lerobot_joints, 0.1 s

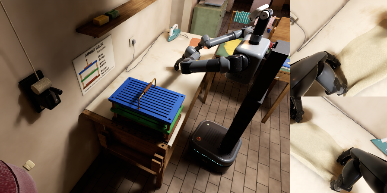R joints 30 77 -53 116 51 -57 51, 524 -294 876, -23 -1 -97, 97 5 -23, 61, tips 17 8 123, 27 86 125, 6 86 125, -16 85 121. L joints 67 31 -83 98 46 -76 91, 541 -45 876, -24 -2 -97, -97 -6 24, 60, tips 17 -8 123, 27 -86 125, 6 -85 125, -16 -85 121. Torso joints 693. Base. Camera -61 1322 1885, 44 -58 -69, -79 -61 0
{"right_j1.pos": 29.6, "right_j2.pos": 77.0, "right_j3.pos": -52.9, "right_j4.pos": 116.2, "right_j5.pos": 51.4, "right_j6.pos": -56.6, "right_j7.pos": 50.8, "right_grip.pos": 63, "right_thumb_x.pos": 16.6, "right_thumb_y.pos": 8.5, "right_thumb_z.pos": 123.4, "right_index_x.pos": 27.1, "right_index_y.pos": 85.7, "right_index_z.pos": 125.0, "right_middle_x.pos": 5.6, "right_middle_y.pos": 86.1, "right_middle_z.pos": 124.8, "right_ring_x.pos": -16.0, "right_ring_y.pos": 84.9, "right_ring_z.pos": 120.8, "left_j1.pos": 66.7, "left_j2.pos": 30.6, "left_j3.pos": -83.4, "left_j4.pos": 97.8, "left_j5.pos": 46.3, "left_j6.pos": -76.2, "left_j7.pos": 91.5, "left_grip.pos": 63, "left_thumb_x.pos": 16.9, "left_thumb_y.pos": -8.3, "left_thumb_z.pos": 123.4, "left_index_x.pos": 27.1, "left_index_y.pos": -85.5, "left_index_z.pos": 125.4, "left_middle_x.pos": 5.6, "left_middle_y.pos": -84.9, "left_middle_z.pos": 124.5, "left_ring_x.pos": -16.0, "left_ring_y.pos": -84.8, "left_ring_z.pos": 120.8, "t1.pos": 692.9, "forward.pos": 0.0, "left.pos": 0.0, "turn_left.pos": 0.0}

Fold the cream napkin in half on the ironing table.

{"right_j1.pos": 29.2, "right_j2.pos": 77.4, "right_j3.pos": -52.9, "right_j4.pos": 116.7, "right_j5.pos": 51.4, "right_j6.pos": -56.5, "right_j7.pos": 50.8, "right_grip.pos": 63, "right_thumb_x.pos": 16.7, "right_thumb_y.pos": 8.6, "right_thumb_z.pos": 123.4, "right_index_x.pos": 27.2, "right_index_y.pos": 85.0, "right_index_z.pos": 125.1, "right_middle_x.pos": 5.6, "right_middle_y.pos": 85.5, "right_middle_z.pos": 124.8, "right_ring_x.pos": -16.1, "right_ring_y.pos": 85.0, "right_ring_z.pos": 120.8, "left_j1.pos": 66.7, "left_j2.pos": 30.5, "left_j3.pos": -83.4, "left_j4.pos": 97.5, "left_j5.pos": 46.5, "left_j6.pos": -76.1, "left_j7.pos": 91.3, "left_grip.pos": 63, "left_thumb_x.pos": 17.1, "left_thumb_y.pos": -8.0, "left_thumb_z.pos": 123.4, "left_index_x.pos": 27.1, "left_index_y.pos": -85.6, "left_index_z.pos": 124.3, "left_middle_x.pos": 5.6, "left_middle_y.pos": -85.0, "left_middle_z.pos": 124.5, "left_ring_x.pos": -16.1, "left_ring_y.pos": -85.0, "left_ring_z.pos": 120.9, "t1.pos": 692.7, "forward.pos": 0.0, "left.pos": 0.0, "turn_left.pos": 0.0}
